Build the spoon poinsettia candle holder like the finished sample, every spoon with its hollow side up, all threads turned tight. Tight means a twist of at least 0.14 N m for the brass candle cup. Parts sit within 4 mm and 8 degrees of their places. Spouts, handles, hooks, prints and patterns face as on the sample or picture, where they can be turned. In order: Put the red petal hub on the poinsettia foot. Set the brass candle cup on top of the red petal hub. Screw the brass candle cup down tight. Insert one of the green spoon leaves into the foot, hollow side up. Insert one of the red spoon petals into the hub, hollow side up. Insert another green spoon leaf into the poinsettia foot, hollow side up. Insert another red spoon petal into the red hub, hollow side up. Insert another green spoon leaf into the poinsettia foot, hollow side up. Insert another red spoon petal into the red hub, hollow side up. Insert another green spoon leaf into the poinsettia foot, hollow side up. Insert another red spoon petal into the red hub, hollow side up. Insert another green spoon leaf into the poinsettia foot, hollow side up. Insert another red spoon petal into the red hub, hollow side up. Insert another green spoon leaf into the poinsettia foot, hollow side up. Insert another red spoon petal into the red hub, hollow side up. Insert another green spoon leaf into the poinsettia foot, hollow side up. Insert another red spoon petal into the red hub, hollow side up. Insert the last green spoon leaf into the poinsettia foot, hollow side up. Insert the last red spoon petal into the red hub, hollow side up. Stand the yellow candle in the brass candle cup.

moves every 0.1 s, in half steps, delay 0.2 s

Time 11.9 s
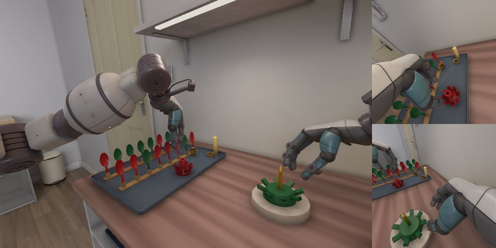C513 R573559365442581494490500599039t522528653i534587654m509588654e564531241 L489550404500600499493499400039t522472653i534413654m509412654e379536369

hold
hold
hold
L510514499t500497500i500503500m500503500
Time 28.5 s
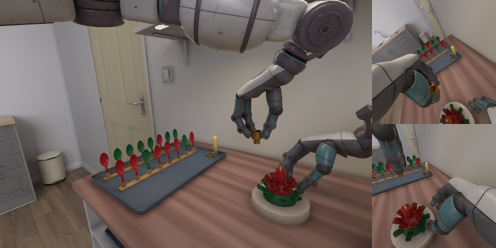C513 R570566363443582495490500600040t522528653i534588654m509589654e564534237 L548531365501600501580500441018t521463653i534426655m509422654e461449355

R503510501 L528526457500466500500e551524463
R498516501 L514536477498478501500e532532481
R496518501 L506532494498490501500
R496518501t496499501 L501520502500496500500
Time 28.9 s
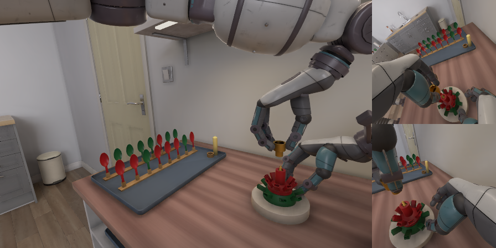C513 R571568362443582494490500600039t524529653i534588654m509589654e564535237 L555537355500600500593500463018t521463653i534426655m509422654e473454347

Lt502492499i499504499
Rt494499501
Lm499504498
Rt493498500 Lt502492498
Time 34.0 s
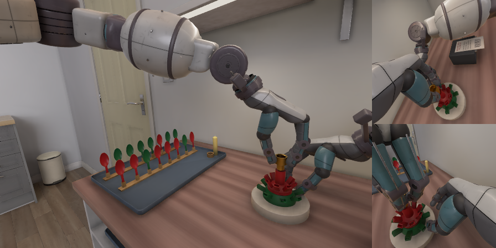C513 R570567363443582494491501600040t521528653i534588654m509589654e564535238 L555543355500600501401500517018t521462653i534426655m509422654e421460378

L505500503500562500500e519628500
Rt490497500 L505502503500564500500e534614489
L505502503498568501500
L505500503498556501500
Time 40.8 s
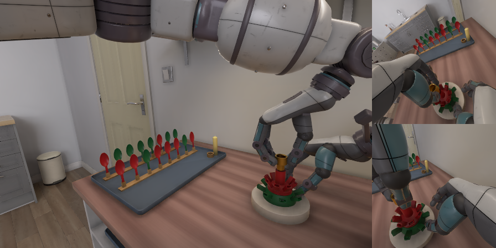C513 R570567363443582494491501600040t523528653i534588654m509589654e564535238 L555544355501600500590500456018t521461653i534424654m509423653e473460348

L499502504500604500500i499507498
L498502507500606500500t501482495e428454544
L499502504498606501500e416486559
Rt490497500 L499502504498606501500
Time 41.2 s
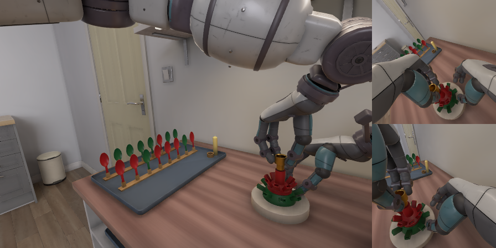C513 R570567363443582494491501600040t522528653i534588654m509589654e564535238 L555544355500600500541500409018t522461653i534424654m509422654e465451353

L501502504499606498500t501483495i499506498m500506498
Rt490497500 L501502504499608498500t501484495m500505498e399494553
Rt491497500 L501502504497606499500
L501502504497602499500t502485495i499505498e408506542
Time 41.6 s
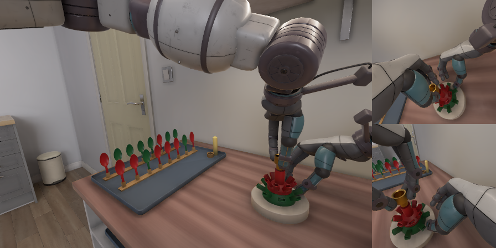C513 R570567363443582494491501600040t522528653i534588654m509589654e564535238 L555544355499600501465500406018t521461653i534424654m509422654e447449365

L501502504497592497500
Rt491497500 L503502503497578497500t502483495i498506498e443514525
L503502503497566499500t502481494i498508498m500507497
Rt491497500 L505502503497562499500t502479493i498509497m499508496e474510510
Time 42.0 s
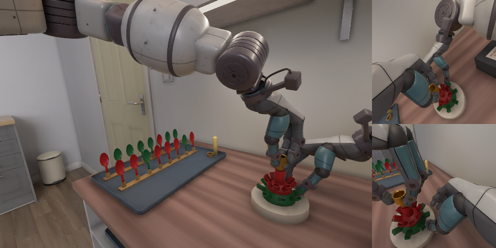C513 R570567363443582494491501600040t522528653i534588654m509589654e564534238 L555545355499600501409500458018t521461652i534424654m509422654e427450374

L505502503497558499500t502477493i499511497m499510496
L505502503497556499500
Rt491497500 L507500502497554499500t502476492e483566520
Rt491497500 L507502502497554499500t503477493i498509497m500509497e481596521
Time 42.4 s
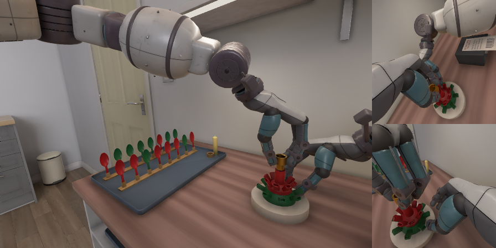C513 R570567363443582494491501600039t522528653i534588654m509589654e564535238 L555545355499600501400499495017t521461653i534424654m508423653e424452376

L505502503497558499500t502479493i498507497m500507497e495622516
L505500503499564498500t502481494i499506498m500506498e506628506
Rt492497500 L505500503499566498500t502482495e522624495
L507502502498566501500t502483495e539602483
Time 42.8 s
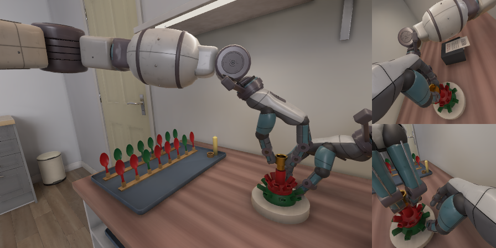C513 R570567363443582494491501600040t522528653i534588654m509589654e564535238 L555545355500600501409500542017t521461653i533424654m508423653e421477380

L504502501498564501500m500506498
L504502501500548500500t501484495i498506498
Lm500505498
Rt492497500 Lt501485496
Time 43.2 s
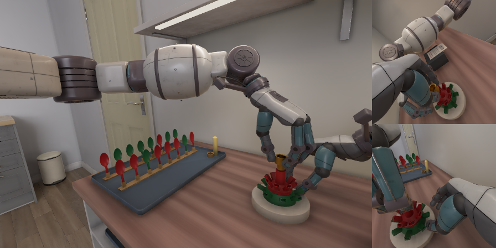C513 R570567363443582494491501600040t522528653i534588654m509589654e564534238 L555545356501600500435500576018t522461653i534424654m508423654e429492376

hold
hold
Lt500493498i500503499m500503499
L506502500t500500499i500499500m500499500
Lt500501500
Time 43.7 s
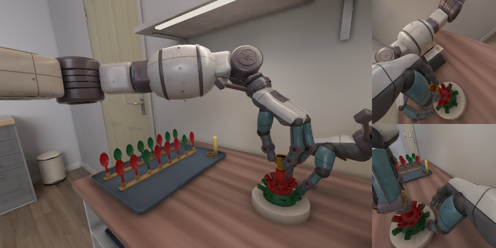C513 R570567363443582494491501600040t522528653i534588654m509589654e564534238 L555545356501600500437500577018t522462653i533424654m508423654e430492376

Rt493497500 Li500499500m500499500
Lt500499500i500499500m500498500
Lt500500499i500498500m500498500
L503504501500482500500t500504499i500494500m500495500
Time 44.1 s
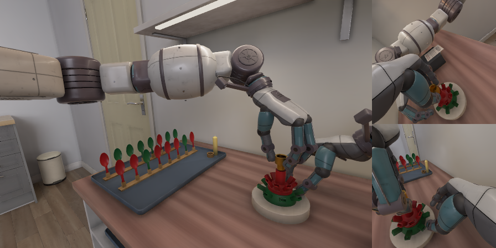C513 R570567363443582494491501600040t522528653i534588654m509589654e564534238 L555545355501600500437500577023t522465653i533422654m508421654e430492376

L503504501498454501500t499506500i500494501m500494501
L503502501500436500500t499505500e454460519
L501500502500432500500t500502500i500497500
L501500502499432498500e464448514
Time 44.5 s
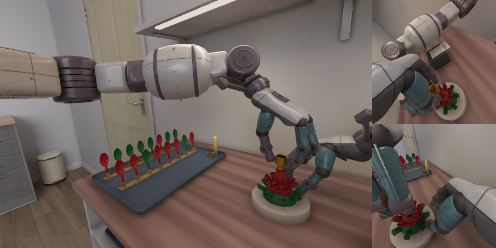C513 R571567363443582494491501600040t522528653i534588654m509589654e564534238 L555545355500600500421500561033t522469653i533416655m508416654e427491377

L503504501499434498500t500499501m501500500
L503500503499436498500e482446504
L503500501499438498500
L501500502500438500500e506464498
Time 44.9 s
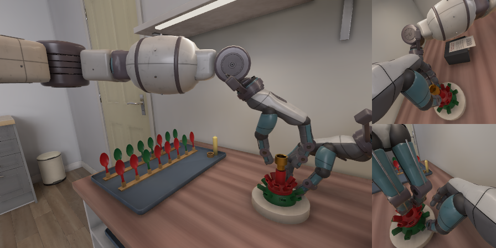C513 R571567363443582494490501600040t522528653i534588654m509589654e564534238 L556545355500600500401500510035t521470653i533414654m509415655e419478380

L501506502500434500500
L503502503502430499500e525482492
L503500503503426501500
Rt492496500 L503502503501416502500e557490482
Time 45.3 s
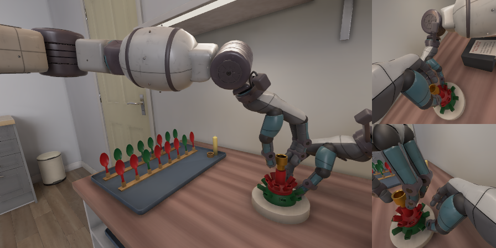C513 R570567363443582493490501600040t522528653i534588654m509589654e564535238 L555545356500600499405500468035t521470654i533414654m509415655e420473380

L503506501501406502500
L503502503503398501500e588498467
L503502503503396503500
L503502501501396504500e600510453
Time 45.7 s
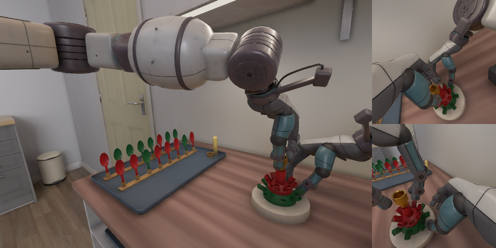C513 R570567363443582494490501600040t522528653i534588654m509589654e564535238 L555544356502600499452499412035t521470654i533414654m509415655e435472375

L503502501501396504500e599502447
L501504502502396506500e603466435
L500504500502396506500e594460434
L502500499501394504500e587452430
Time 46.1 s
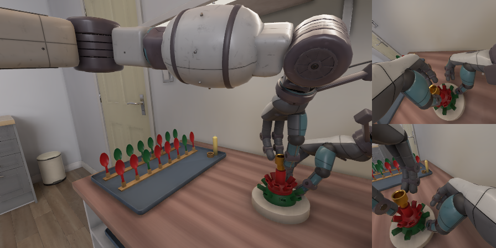C513 R570567363443582494491501600040t522528653i534588654m509589654e564535238 L555545356502600499517499402035t521470654i533414654m509415655e450473368

L500506500499398504500e577456431
L503498503499416504500e564458437
L503500501499438503500e542484459
L503496501499466503500
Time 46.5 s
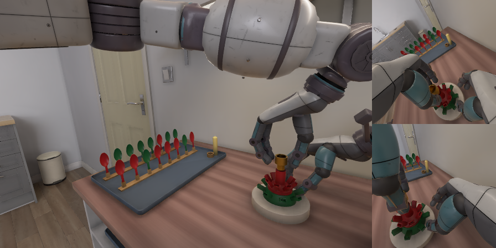C513 R571567363443582493491501600040t522528653i534588654m509589654e564535238 L555545356501600500583500445035t521470654i533414654m509415655e470462351

L498506501499488503500
hold
hold
Lt500496500m500503500
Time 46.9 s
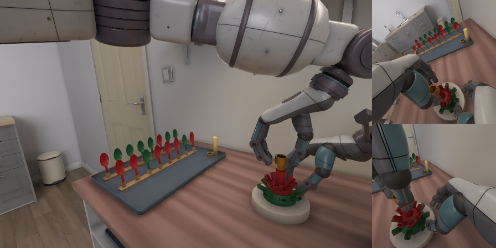C513 R570567363443582494490501600040t522528653i534588654m509589654e564534238 L555545356500600500591500459035t521470654i533414654m509415655e473462349

Lt500494500i500504501m500506500
L504504501t500494500i500508501
Lt500494500i500505500m500506500
Lt500500499i500505499
Rt492497500 Lt500496499m500501499
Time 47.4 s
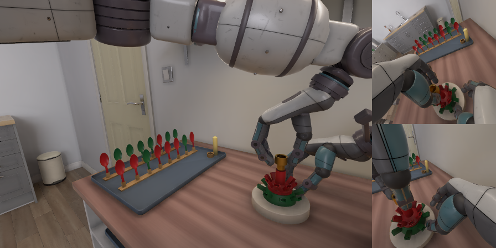C513 R570567363443582494491501600040t522528653i534588654m509589654e564534238 L555545355500600500591500458024t522464654i533420655m509420655e473462348

Lt500490497i500504499m499503498
Lt501484496i499506498m499506497
Lt502479494i499508498m499509497
Li499508498
Li499509498m500509497
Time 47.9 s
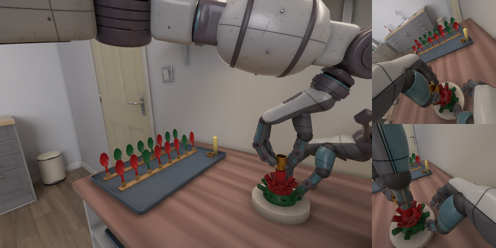C513 R570567363443582494491501600040t522528653i534588654m509589654e564534238 L555545355500600500591500458019t521462653i533423654m509422654e473462348

Lt501482495i499508498m500508497
Lt501484495i499506498m500506497
Lt501487496i499505498m500505498
L501502504500506500500t501489497i499503499m500504498
L501502504500534500500t500490498m500503499e484478509
L499502504500562500500t500492498i499503499
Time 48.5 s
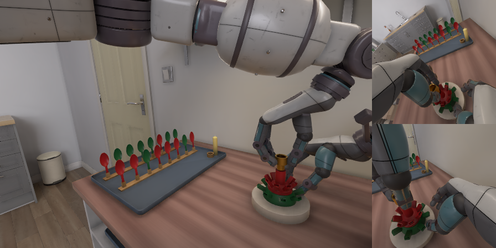C513 R570567363443582494491501600040t522528653i534588654m509589654e564534238 L555545355500600500591500458018t522462653i534424654m509423654e473462349

L499502504500584500500t501490498e456452527
L499502504498598501500t501489497
L499502504498604501500e433452540
L499502504500604500500t501490497
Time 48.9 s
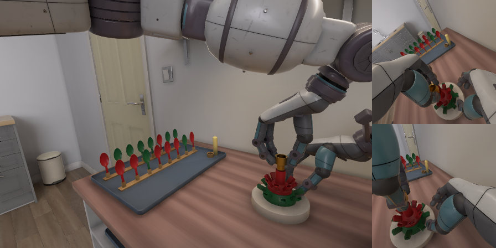C513 R570567363443582494491501600040t522528653i534588654m509589654e564535238 L556545355500600500560500420019t521463653i533424654m509423654e465453354

L499502504499604498500e415466548
Rt492496500 L501502502499604498500t501489497i500504499m500504498
L501502502499604498500t500487497i500505499m500505498e403490552
L501502502497604499500t500485496i499506498e403500550
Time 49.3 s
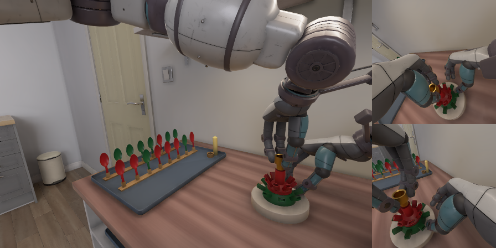C513 R570567363443582494491501600039t522528653i534588654m509589654e564535238 L555545356499600500496500400019t522463653i533424654m509423654e453447360

L501502502497602499500e409506544
L503502503497596499500t500487496
L503502503497580497500i499505499e442502523
Rt492496500 L503502501495566497500e465490509
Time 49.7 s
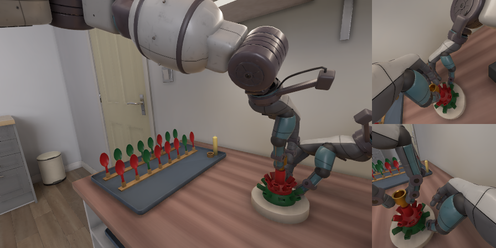C513 R570567363443582494491501600040t522528653i534588654m509589654e564535238 L555545355499600501428500431018t522462653i534424654m509423654e435446370

L503502501497558499500
L503504503497554499500
L503502503497554499500
L504502501497552499500e482566523
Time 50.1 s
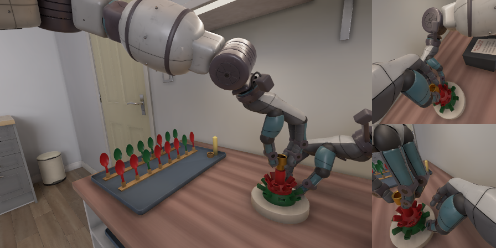C513 R570567363443582494491501600040t522528653i534588654m509589654e564535238 L555545355500600501403500477018t521462653i533424654m509422654e426446373

Re494512494 L506502500498552501500e479600528
L504502501498554501500e483622524
L504502501500560500500e494628514
Rt492497500 L504502501500564500500e513630502
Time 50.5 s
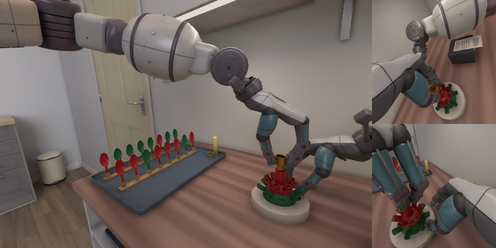C513 R570567363443582494491501600040t522528653i534588654m509589654e564535238 L555545355500600501401500516018t521462653i533424654m509423654e422459378

L504502501498566501500t502487497e530620490
L504502501499564503500e544588482
L504502501501556502500
L504502499501534502500t500488497
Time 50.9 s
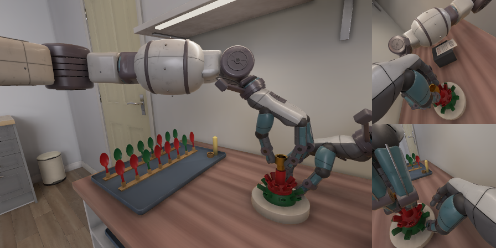C513 R570567363443582494491501600040t522527653i534588654m509589654e563535238 L555545356501600500422501563018t522462653i533424654m509423654e426489378

Lm500503499
Lt499489497
Li499504499
Rt492498500 Lt500493498i500503499m500502499
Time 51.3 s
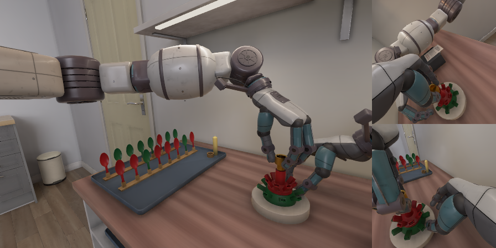C513 R570567363443582494491501600040t522527653i534588654m509589654e563535238 L555545356501600500437500578018t522463653i533424654m509423654e430492376

L504502501t500498500i500501500m500501500
L506502500t501500500i500499500m500499500
Lt501500500
Lt500500499i500499500m500499500
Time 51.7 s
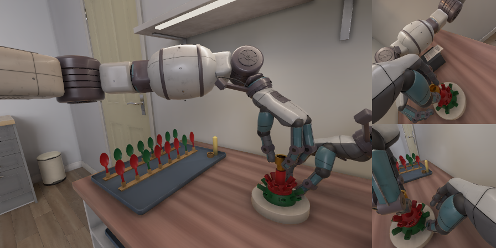C513 R570567363443582494491501600040t522528653i534588654m509589654e563535238 L555545355501600500437500578020t522464653i534424654m509423654e430492376

L503504501i500498500m500498500
L503504501500494500500t499502500i500496500m500496500
L503504501500466500500t499506500i500492500m500493500
L503502501498440501500m500494500e454468519
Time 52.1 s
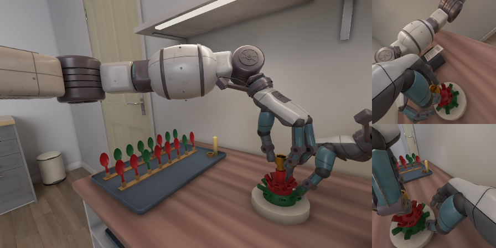C513 R570567363443582494491501600040t522528653i534588654m509589654e563535238 L555545355500600500436500577024t523466653i534422654m509421654e431492376

L501500502498430501500t499504500e452448520
L501500502499432498500t499500500
L503502501499434498500t500499500e470452510
Rt491497500 L501502504499436498500t500498500e477462505
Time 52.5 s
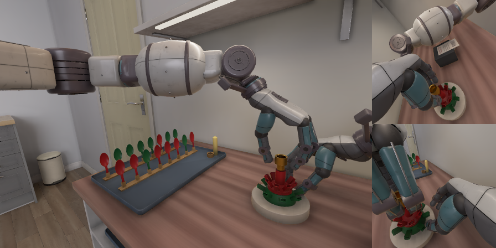C513 R570567363443582494491501600040t522528653i534588654m509589654e564535238 L555545355499600500410499544036t522472653i534415654m509415654e423486379

L501500502500438500500e484490503
L501504502500438500500
L503506501500434500500
L503502503502428499500
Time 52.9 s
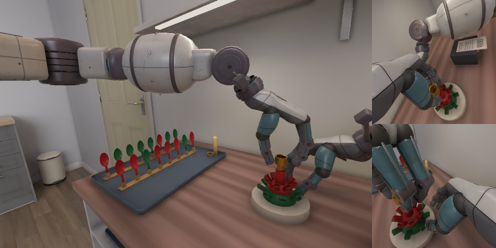C513 R570567363443582494491501600040t522528653i534588654m509589654e563534238 L555545355500600499400500493035t521470653i534415654m509414654e419479380

L503502503502424499500
L503502503503416501500e550494486
L503502503501406502500
L504502501503398501500e585494471
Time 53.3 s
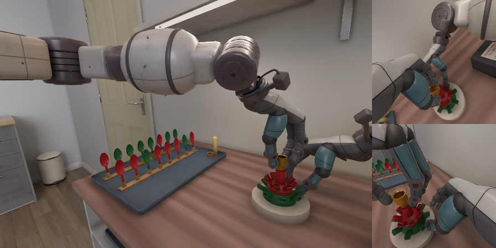C513 R570567363443582494491501600040t522528653i534588654m509589654e563534238 L555545356500600499415500447035t521470653i534415654m509414654e422479379

L505502503503394501500
L503502503503392503500e606506451
Rt492497500 L503502501501392504500e606498445
L503502501501392504500e603460440
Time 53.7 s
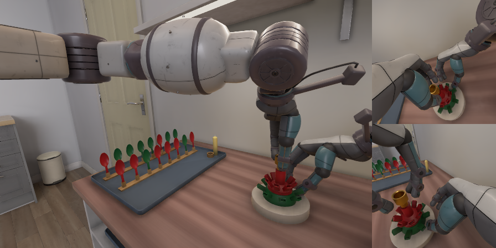C513 R570567363443582493491501600040t522528653i534588654m509589654e564535238 L555545356502600499474499403035t521470653i534415654m509414654e438479374

L501506502502392506500e600428432
L503500501504402505500e587424432
L503498501501418504500e567438441
L501498504501446502500e545458458
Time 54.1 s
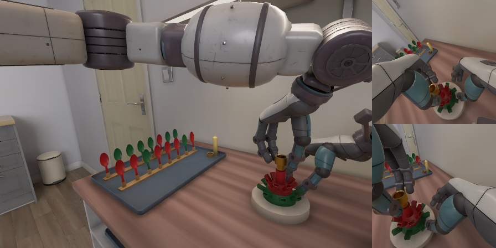C513 R570567363443582494491501600040t522528653i534588654m509589654e563535238 L555545356501600499550499414035t521470653i534415654m509414654e458472362

L502498506501474502500
hold
hold
hold
